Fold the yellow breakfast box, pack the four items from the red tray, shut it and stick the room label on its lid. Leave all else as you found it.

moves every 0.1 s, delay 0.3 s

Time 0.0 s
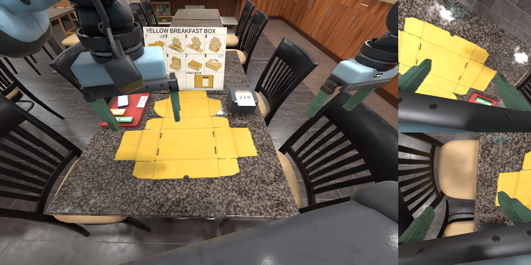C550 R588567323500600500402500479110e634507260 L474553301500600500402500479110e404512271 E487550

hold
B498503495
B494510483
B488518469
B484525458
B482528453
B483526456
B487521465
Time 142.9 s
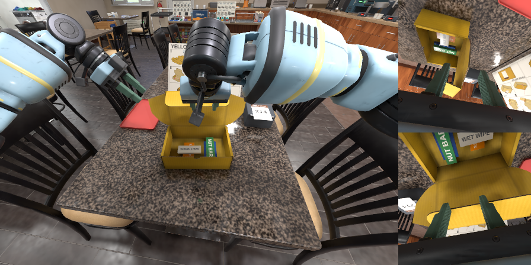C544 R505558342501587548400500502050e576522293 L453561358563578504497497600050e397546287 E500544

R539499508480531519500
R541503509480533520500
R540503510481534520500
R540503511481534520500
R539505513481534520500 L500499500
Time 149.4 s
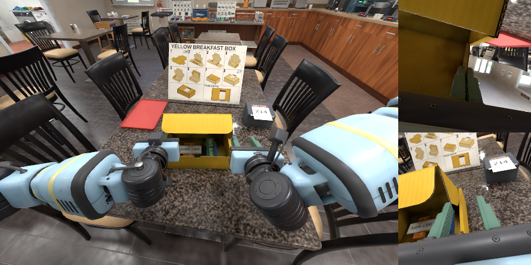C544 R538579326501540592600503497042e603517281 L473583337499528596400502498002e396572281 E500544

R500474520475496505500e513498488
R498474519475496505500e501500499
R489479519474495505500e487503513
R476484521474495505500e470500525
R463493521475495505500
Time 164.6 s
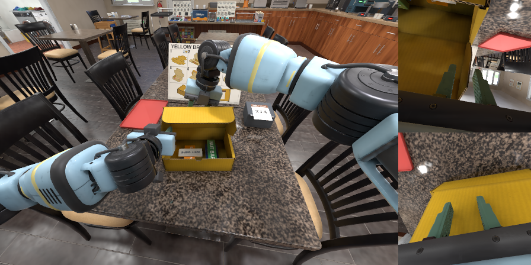C544 R497582354473596500596527499042e562531296 L472579337507544590401495510030e394572279 E500544

L500500500500500500470
hold
hold
hold
hold
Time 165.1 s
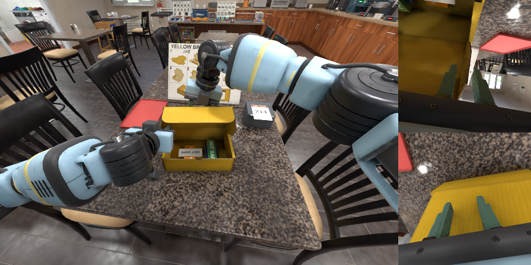C544 R497582354473596500596527499042e562531296 L472578337507545589401495511013e393572279 E500544

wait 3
L501502499502497499500
L503504497505493497500
L504506495508492496500
L504508494510493496500
R500500498500499500500 L503510494512495496500
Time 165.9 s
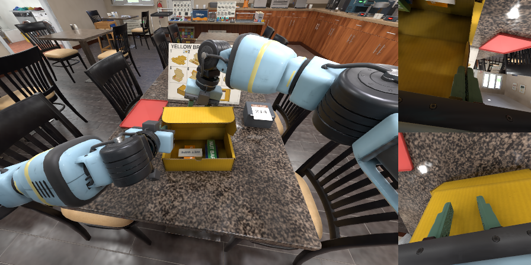C544 R497582354473596500596527499042e562531296 L472579337505543590400496507002e396574280 E500544

R499501495 L502513494512497498500
R499502493 L501513494513499499500e499513492
R500503492 L501514494514500499500e498512491
R500503494 L500511495511500500500e498510492
R500502497 L500506497505500500500e499505496
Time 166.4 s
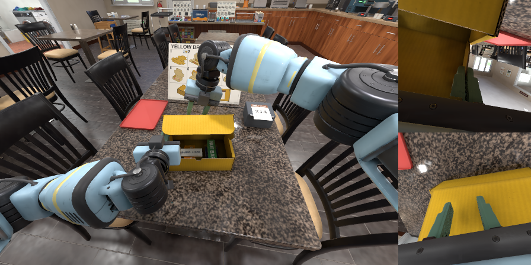C544 R497583353473596500596527500042e564531296 L474583334497522598400502497002e399583277 E500544

hold
hold
hold
R500501500
R499502499
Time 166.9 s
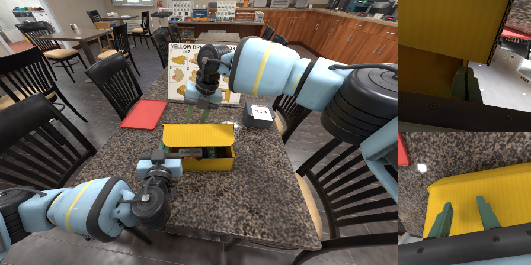C544 R497584350473596500596527500042e566531295 L474587332497508600400502497002e398585275 E500544

R499502499
hold
hold
L500501500499500500528
hold
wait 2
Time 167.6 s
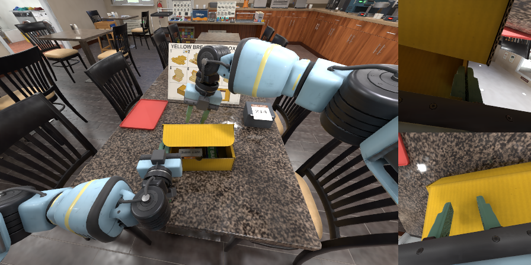C544 R496584350473596500596527500042e566531296 L474587332497508600400502497002e398585275 E500544

hold
L500500500
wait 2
L501498481
R500501499 L503496462498501500500e503508496
L513492456488503499500e513506504
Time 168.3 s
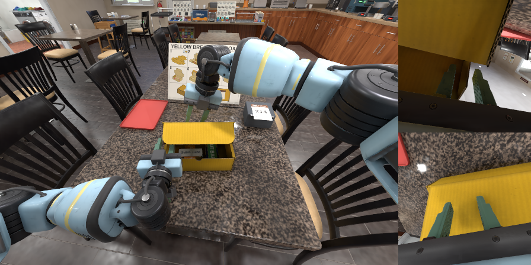C544 R496584350473596500596527500042e566531296 L474587332497509600400502497030e398585275 E500544

R500502498 L522488461480505498500e527504513
Re501498500 L522490474482505499500e529502513
L517494487488503500500e523501510
R500500500 L515495493492502500500e521502507
R500501499 L514496494493502500500e522510502
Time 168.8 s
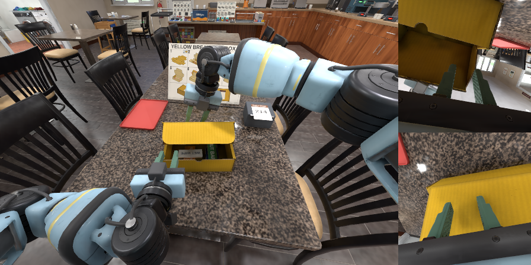C544 R496585350473596500596527500042e566531295 L481583313504530595400504503030e407588277 E500544

L516496494493502499500e530529489
R500501499 L517495494493502499500e547551469
R500502498 L525494498492502500500e567553460
L536494501491502500500e580536464
R500503498 L543493503491502500500e580516472
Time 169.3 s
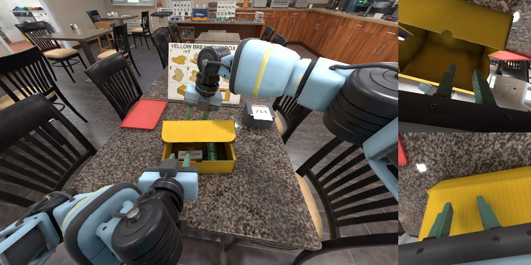C544 R497585350473596500596527500042e566531295 L490580309508544590400505506030e424601273 E500544

R500503498 L543493503492502500500e570502479
L528494501495501499500e542497488
L510497500e514498496
Le501500499
hold
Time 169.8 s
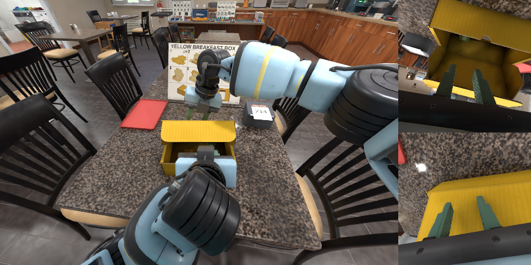C544 R496586349473596500596527500042e567531295 L509578310511558581401506509030e460610259 E500544

L500499499501500500500
L500491494506501500500
L499480489511502500500
L498473494512502500500
L498472504509501500500
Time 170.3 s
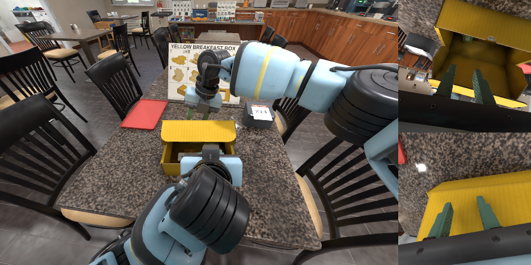C544 R496586349473596500596527500042e567531295 L509576309511554583401506509030e459610259 E500544

L499476516506500500500
L499481524504500500500e499488515
L499489531e496491513
L500497534e495494509
L501504526e493499504
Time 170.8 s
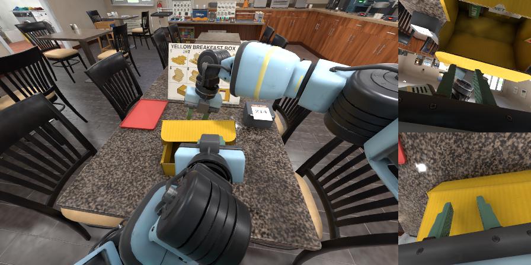C544 R496586349473596500596527500042e567531295 L508563314513541590401505512030e459605265 E500544

L500509515
L500510503
L500509496
L500508494
L500508494
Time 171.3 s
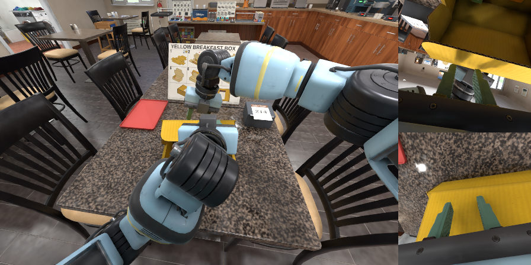C544 R497586349473596500596527500042e567531295 L508565325513541590401505512030e456605267 E500544

R500499497 L500510492
R500498494 L500513490
R500497492500501500500 L500515491
R501496491 L500515492
R500497493 L500509495
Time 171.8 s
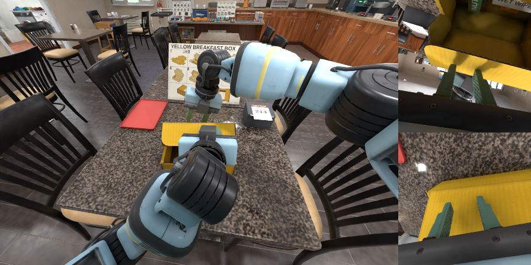C544 R496586347473596500596527500042e568531295 L508570321513541590401505512030e454608263 E500544

hold
L500501500
R500501500
hold
hold
R500501499 L500507501497501500500
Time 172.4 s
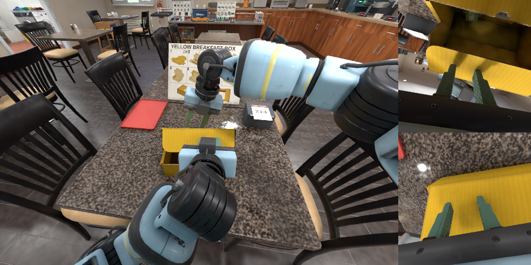C544 R497585345473596500596527499042e570530295 L508574318513541590401505512030e453611260 E500544

R500501497500501500500 L500514502494501500500
R500502497 L500515501494500500500
L500512500495499500500
R501502499 L500511500495499500500
R500502498 L500513501494500500500e499501499
R500504498 L500515502493500500500
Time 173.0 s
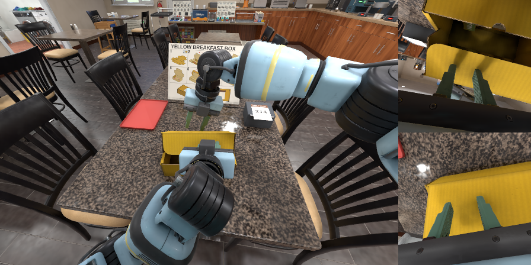C544 R496585344473596501596527499042e571530295 L508579319513547587401505512030e453612259 E500544

R500505497 L500516502492499500500
R500506497 L500510501
L500504501
R500504498
hold
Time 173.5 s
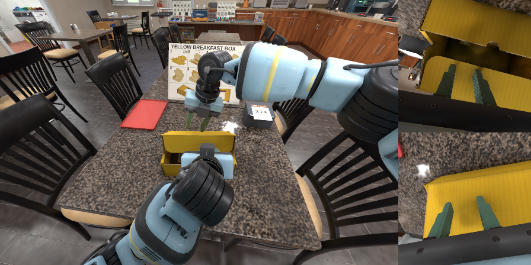C544 R497586343473596501596527499042e572530295 L508586319512557581401506510030e454613257 E500544

R500504498
R500506497 L500502499
R500509496 L499505497
R501510496 L499508496500501500500
R501510496 L500509496
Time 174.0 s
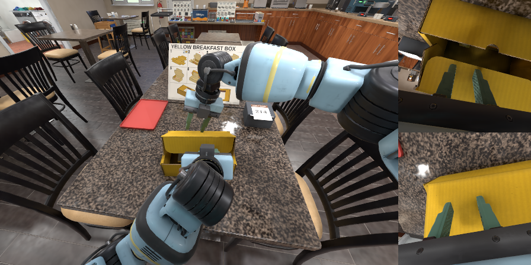C544 R497587343473596501596527499042e572530295 L508587318512557581401506510030e453613257 E500544

R501511497 L500509495
R501511497 L500508494
L500504496
hold
hold
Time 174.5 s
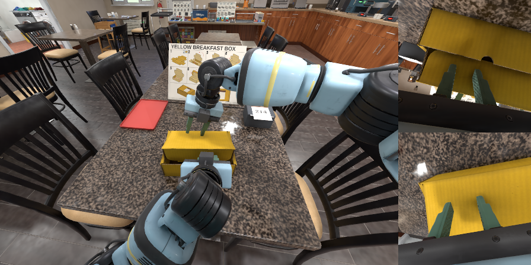C544 R497590341473596501596527499041e573531295 L508591315513558581401506511030e451616253 E500544

hold
R501505500 L500496489
R501506500 L500492478
R501508499 L501491477
R501512498 L500491483e505499501
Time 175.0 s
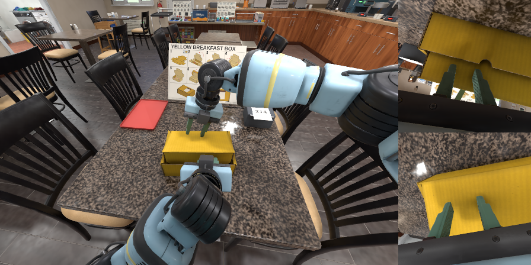C544 R497590341473596501596527499042e573531295 L508591312512557581401506511030e451616252 E500544

R501514498 L500495491
R501513499
R501510500
R501509500
hold
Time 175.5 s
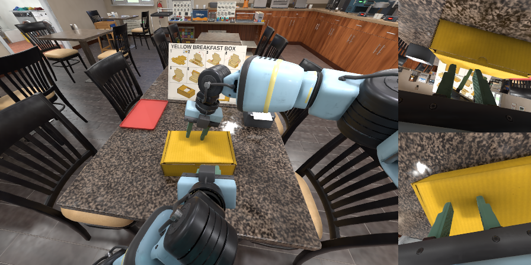C544 R497594340473596501596527499041e574533295 L508587305513557581401506511030e453616251 E500544

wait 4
L501500501
hold
hold
L500501501
R501505500499500501489 L499498501
R505491500500500501500 L493485501
R510477500502498500500 L488471502499500500500e524493501
R522473499511490495500 L486476504496499500500e535496488
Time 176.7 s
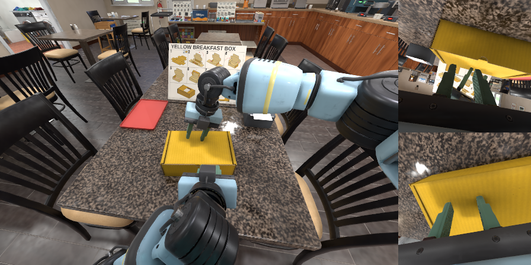C544 R497595340473596501596527499041e574533295 L508587305513557581401506511030e454616251 E500544

R531481498519484491500 L491491503e523499488
R522491499514489493500 L497498501
hold
R499500501500499500500
hold
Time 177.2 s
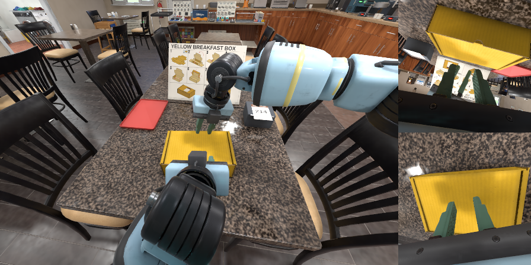C544 R507585340480597515597517518030e584524292 L503578306512560579401507510030e464614249 E500544

R501500500500500500500
hold
hold
hold
hold
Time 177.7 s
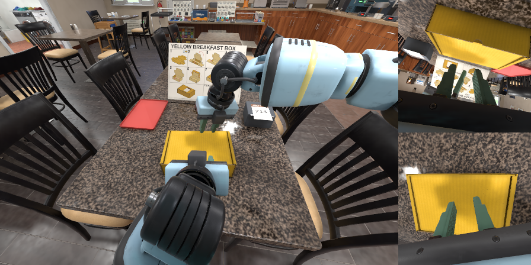C544 R508585340480597516597516519030e584524291 L503578306512560579401507510030e464614249 E500544

L499501499
hold
L500500500
hold
R509498500507494496500 L495500504
R527494499520484490500e523481488 L485502509
R539491498528477487500 L478503513
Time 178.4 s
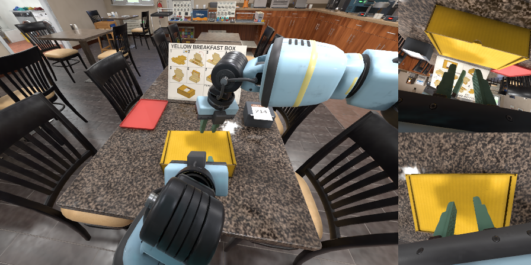C544 R508585340481597516597516519030e584524291 L502578306512560579401507510030e464614249 E500544

R541489498530474486500 L476504514
R540490499530474485500 L476504515
R539489498531474485500 L475504515
R538489500531474485500 L475503514
R538491504531474485500e550522467 L474503514
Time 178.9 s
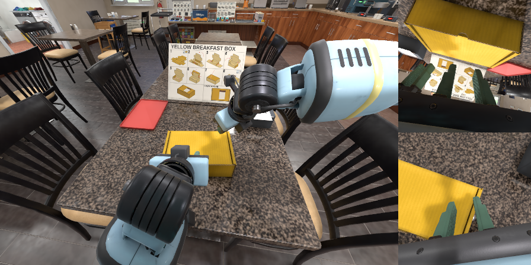C544 R527581339488582555580475555030e603517281 L491580313512560579401507510030e456616249 E500544

R538497513529475486500e547535466 L473503514
R537504525527477487500e542546467 L471502513
R530508527522481489500e531550472 L474500510e490501500
R521508520515488493500e520549479 L482500506e488500503
R515505515510493496500e512545484 L488500504e489500503
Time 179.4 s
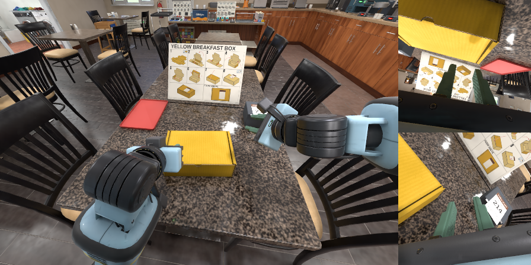C544 R547578344472547584538426555030e628531264 L477582320512560579401507510030e448618250 E500544

R513504514509494497500e507541486 L489500504
R513505514508494497500e504534488 L491501503
R513505513508493496500e502526490 L490500503
R516506517511491495500e501523491 L486500505
R524510527517486492500e499524493 L479500507
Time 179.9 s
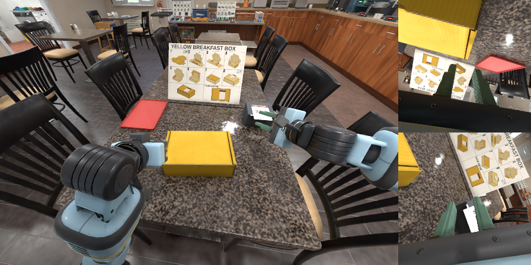C544 R557581353462533586521412543030e634553255 L469582323512560579401507510030e443618251 E500544

R526512528518485492500e496518499 L478500508
R516507516511492496500e497508502 L487500505
Re499503501
R499499499
R499499499500500500500
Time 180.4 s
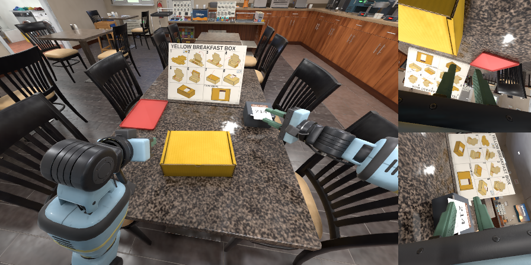C544 R567585364447517583503403522030e634563252 L460582326512560579401507510030e439618251 E500544

R500500500 Le492499503
Le475496507
Le461492510
Le456488511
Le457485511
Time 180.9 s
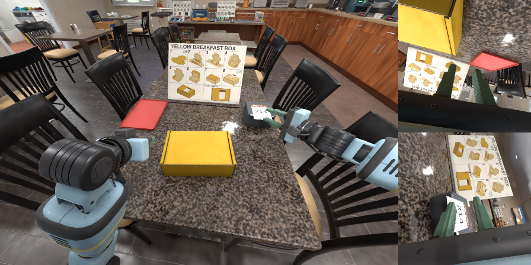C544 R567585364447517583503403522030e634563252 L460581326512560579401507510030e434617253 E500544

Le459482511
Le460479511
Le462477511
Le464475511
L500500500e466472510
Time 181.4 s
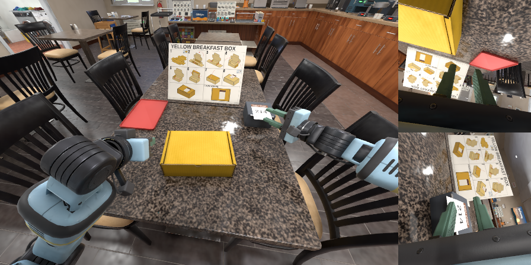C544 R567585364447517583503403522030e634563252 L460582326512560579401506510030e411608259 E500544

R500500500 Le468470509
Le471469509
Le474468509
L500500500e477467508
Le479466507
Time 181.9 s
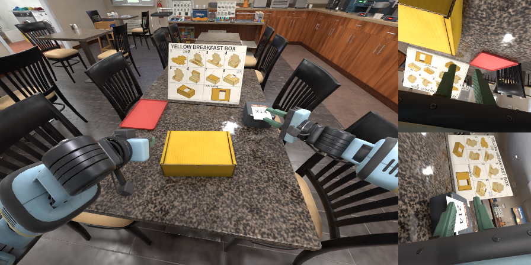C544 R567585364447517583503403522030e634563252 L460581326512560579401507510030e393593265 E500544

Le482466506
L500500500e484466506
Le487467506
Le489468505
Le491467504
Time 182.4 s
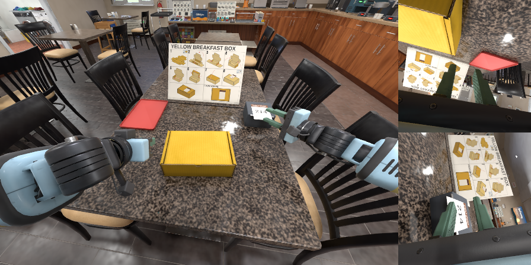C544 R567585364447517583503403522030e634563252 L460582326512560579401507510030e382574269 E500544

Le493468504
L500500500e493469503
L499500500e496473502
Le498484501
hold
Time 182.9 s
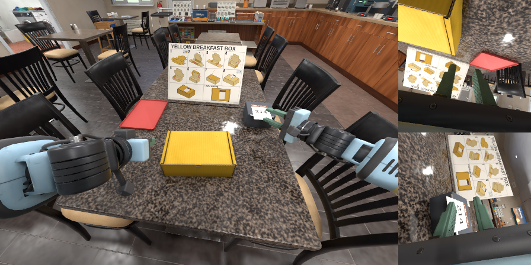C544 R567585364447517583503403522030e634563252 L461582326512560579401507510030e378557272 E500544

hold
hold
R502513500 L504499508488499502500
R504526502 L509498516477499504500
R506526507500499500500 L512495518473499504500
R505517511 L511494517472498503500
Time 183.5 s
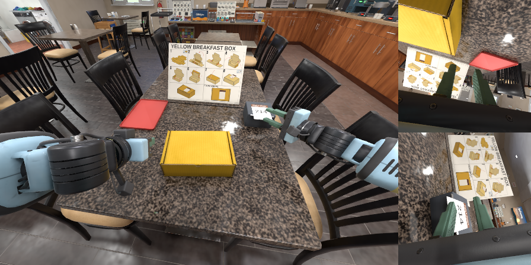C544 R567585364447517583503402522030e634564252 L460582326512562578401507510030e379551274 E500544

R503508514 L510494516472498503500
R502502515e494492514 L510494515473498504500
R501499510e497491510 L510493515473498504500
Re499496504 L510493513475498503500
L506495508484499501500
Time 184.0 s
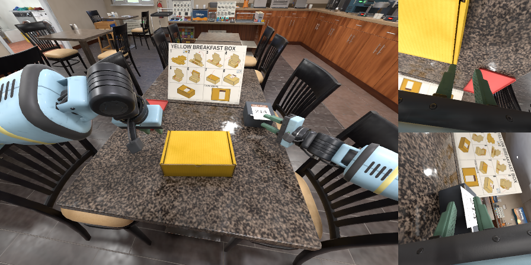C544 R570595369446517583503402522030e630568256 L466579336504593537400503504030e397543287 E500544

R500500500
L499500501
hold
hold
hold
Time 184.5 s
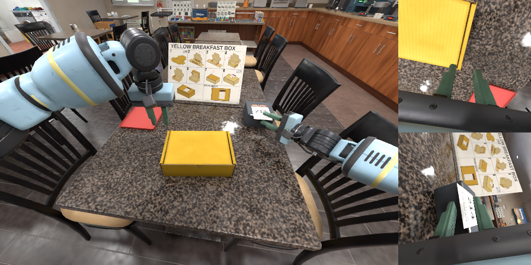C544 R570595371447517583503402522030e630566257 L470576340501600508400501502030e408540292 E500544

R500500500500500500470
hold
hold
hold
R500502499
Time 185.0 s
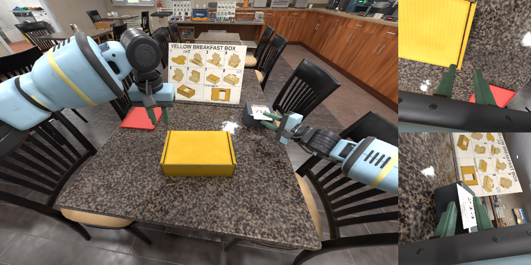C544 R570595371447517583503402522015e630566257 L470576340501600509400500502030e408540292 E500544

hold
hold
hold
R500498497
R499491492
